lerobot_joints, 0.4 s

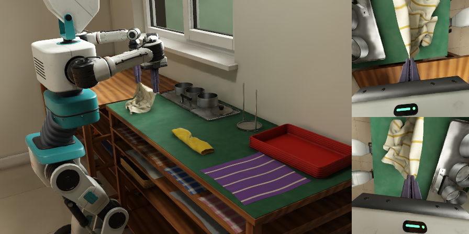R joints 97 -1 -93 67 -83 90 -21, 493 51 112, 0 -1 -100, 100 -3 0, 1. L joints 93 49 -88 91 92 -95 -50, 501 277 112, 0 0 -100, -100 3 0, 2. Torso joints 309. Base. Camera -401 -1705 702, 46 81 -35, 86 -51 -5
{"right_j1.pos": 96.9, "right_j2.pos": -0.8, "right_j3.pos": -93.3, "right_j4.pos": 66.6, "right_j5.pos": -82.6, "right_j6.pos": 89.8, "right_j7.pos": -21.0, "right_grip.pos": 1, "left_j1.pos": 93.0, "left_j2.pos": 49.4, "left_j3.pos": -87.6, "left_j4.pos": 91.4, "left_j5.pos": 92.3, "left_j6.pos": -94.6, "left_j7.pos": -49.5, "left_grip.pos": 2, "t1.pos": 309.1, "forward.pos": 0.0, "left.pos": 0.0, "turn_left.pos": 0.0}

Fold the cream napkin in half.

{"right_j1.pos": 101.4, "right_j2.pos": 0.6, "right_j3.pos": -90.4, "right_j4.pos": 67.2, "right_j5.pos": -79.6, "right_j6.pos": 94.5, "right_j7.pos": -21.4, "right_grip.pos": 0, "left_j1.pos": 98.4, "left_j2.pos": 47.9, "left_j3.pos": -86.3, "left_j4.pos": 90.7, "left_j5.pos": 96.2, "left_j6.pos": -100.0, "left_j7.pos": -48.2, "left_grip.pos": 0, "t1.pos": 309.3, "forward.pos": 0.0, "left.pos": 0.0, "turn_left.pos": 0.0}
